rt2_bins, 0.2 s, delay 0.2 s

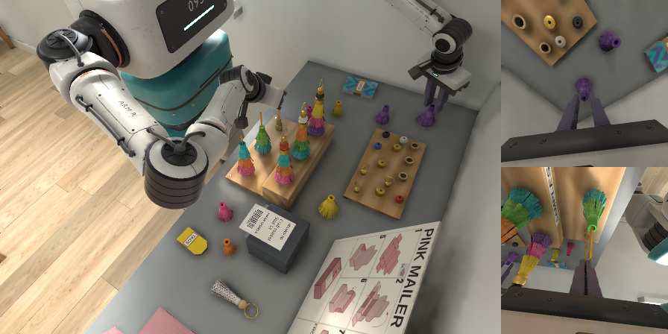R 256 131 138, 0 67 -74, -100 0 0, 3. L 642 391 69, 13 23 -97, -87 50 0, 26. Base. Camera 610 -468 773, -37 46 -81, 84 54 -8

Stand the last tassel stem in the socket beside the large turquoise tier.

0 128 128 128 128 128 128 190 128 128 128 128 128 128 211 128 128 128
